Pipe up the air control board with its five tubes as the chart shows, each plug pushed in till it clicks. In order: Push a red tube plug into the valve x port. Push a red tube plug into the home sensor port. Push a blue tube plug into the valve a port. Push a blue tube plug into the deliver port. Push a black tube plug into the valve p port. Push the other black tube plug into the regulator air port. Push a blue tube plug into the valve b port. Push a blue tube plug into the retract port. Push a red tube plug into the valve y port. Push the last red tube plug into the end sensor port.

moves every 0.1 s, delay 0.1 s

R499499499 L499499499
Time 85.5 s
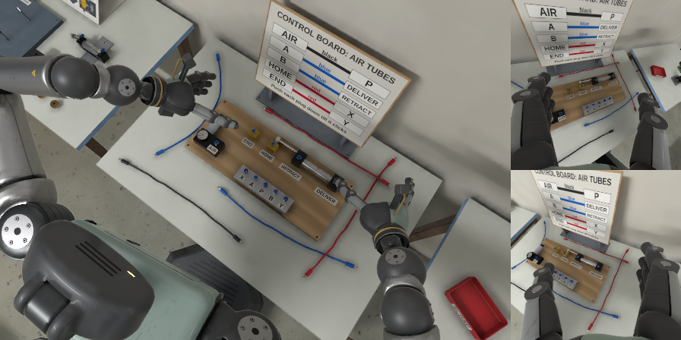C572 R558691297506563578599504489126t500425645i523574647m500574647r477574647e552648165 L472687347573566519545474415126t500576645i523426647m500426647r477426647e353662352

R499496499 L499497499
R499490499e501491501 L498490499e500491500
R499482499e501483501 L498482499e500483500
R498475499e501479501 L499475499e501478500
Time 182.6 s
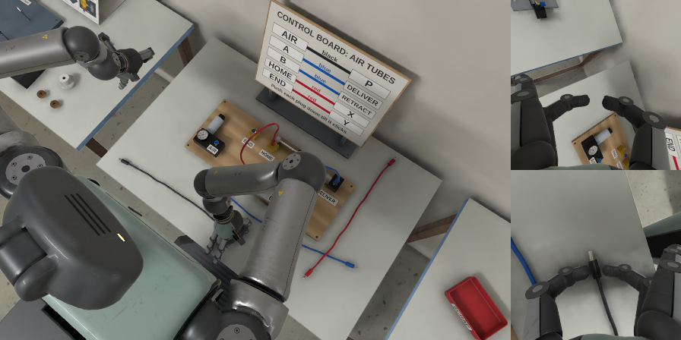C572 R476792280518592465421492439014t500483629i523599632m500515630r477601631e518677299 L406733407508582557585465540017t500518629i523405635m500484631r477405635e330661353

Rt500504500m500495500
Rt500504500m500495500
R500500498t500501498i500503497m500495497r500499501
R500501498t500507495i500501499m500487492r500496503
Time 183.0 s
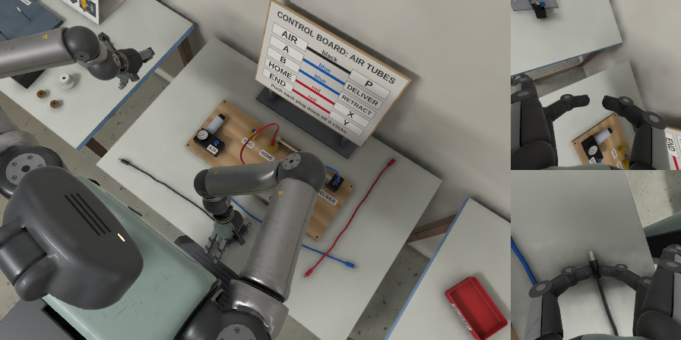C572 R476792280518592465421492439008t500486630i523599633m500512631r477603629e518677299 L406733407508582557585465540017t500518629i523405635m500484631r477405635e330661353

Rt500512491i500498502m500480485r500494505
Rt500513491i500495504m500480486r500494505
Rt500515491i500494504m500479486r500494505
R501501499i500494504r500494505
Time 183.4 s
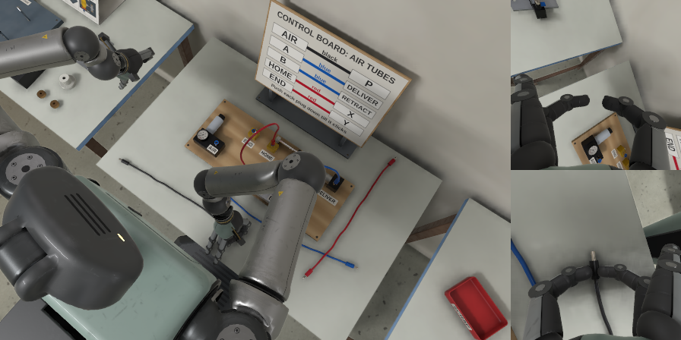C572 R476793279518592465421492439006t500486629i523594637m500510629r477599633e518678299 L406733407508582557585465540017t500518629i523405635m500484631r477405635e330661353

Ri500495503r500494505
Ri500493504r500494505
Ri500493504r500493506
Ri500493504r500491506
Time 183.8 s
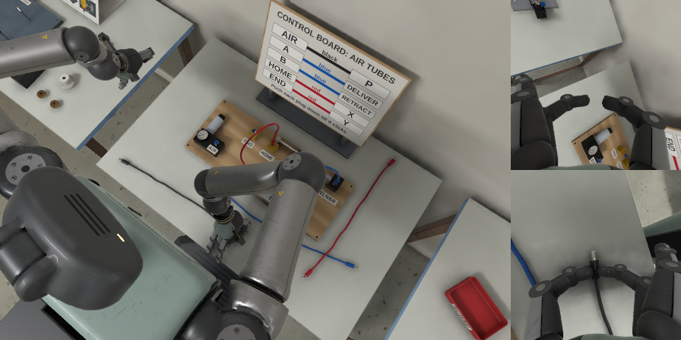C572 R476792279517592464421491439006t500486629i523586641m500510630r477598634e518678299 L406733406508582557585465540017t500518629i523405635m500484631r477405635e330661353

Ri500494503
R501501499
Rt500514490i500496502r500493505
hold
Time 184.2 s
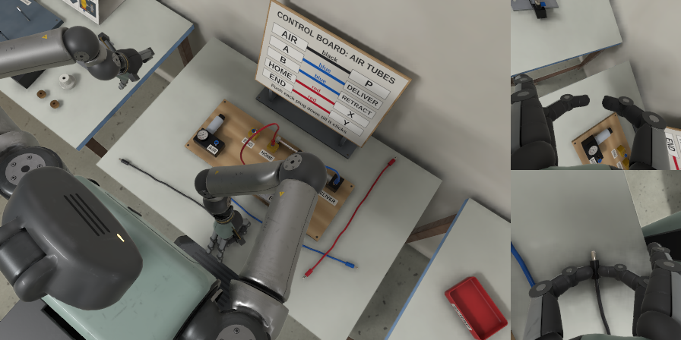C572 R476792279516592464422490439006t500487629i523580644m500510630r477595636e519677299 L406733406508582557585465540017t500518629i523405635m500484631r477405635e330661353

R501499499500500500500
R501495499500500499500
R503491500502501497500
R503482503503501498500
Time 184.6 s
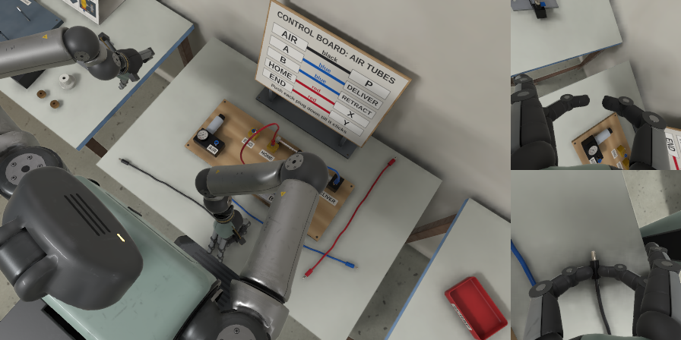C572 R476789280517592465421491439006t500487629i523579645m500510630r477587641e519676299 L406733407508582557585465540017t500518629i523405635m500484631r477405635e330661353

R504473506505501500500
R509472512513502504500
R515475518522503509500
R520478521527504512500
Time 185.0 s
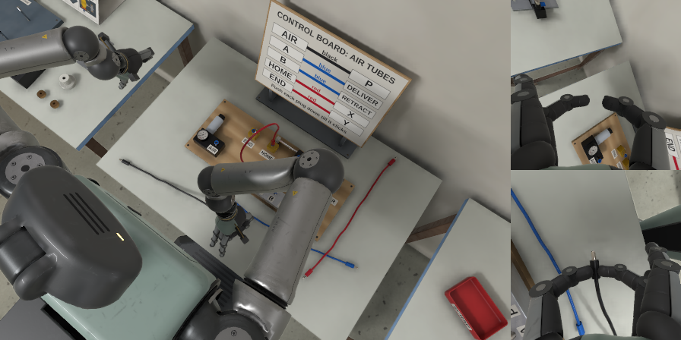C572 R481778287508599487419499441006t500487629i523579645m500510630r477585643e532665294 L406733407508582557585465540017t500518629i523405635m500484631r477405635e330661353

R521482521528505512500
R520484522528505513500e560491444
R518485522528504513500e559501431
R517484521527504513500e555512416
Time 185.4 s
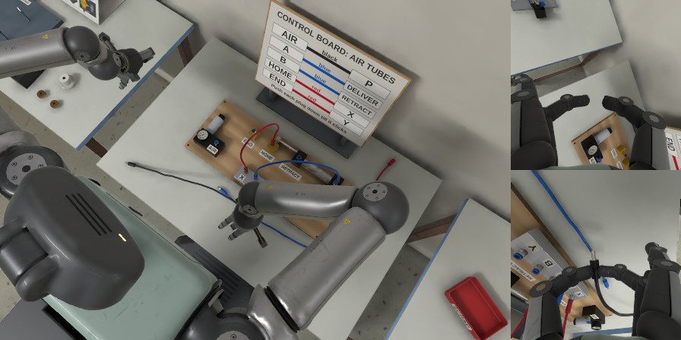C572 R488772297491597524415505447006t500487629i523579645m500510630r477585643e557661270 L406733406508582557585465540017t500518629i523405635m500484631r477405635e329661353

R515484520526504514500e546520406
R513482520526504515500e533529400
R510479521527503515500e517540401
R510480523528503516500e503544412
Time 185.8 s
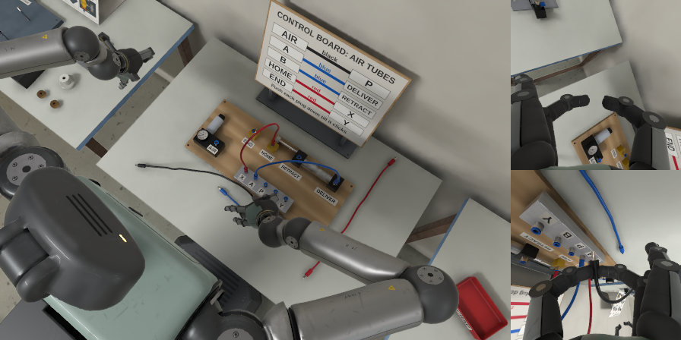C572 R492764308475577558411505455006t500487629i523579645m500510630r477585643e571672230 L406733406508582557585465540017t500518629i523405635m500484631r477405635e329661353

R512484526529503516500 L500499499
R513492528528503516500
R513502529525502514500
R509513522518500510500
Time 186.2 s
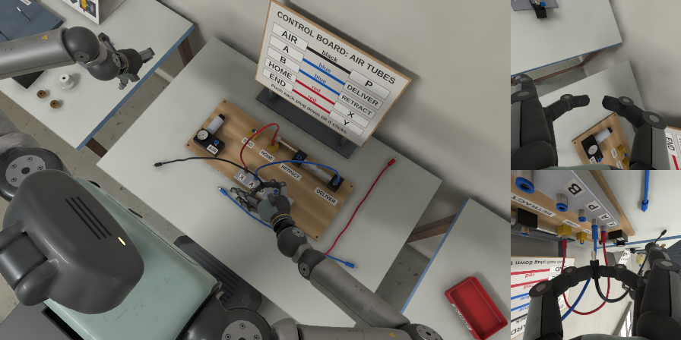C572 R499760322465540585408501462006t500487629i523579645m500510630r477585643e568686215 L406733406508582557585465540017t500518629i523405635m500484631r477405635e330661353

R504521511510499506500
R501522503505500503500
R499517500
R498510499
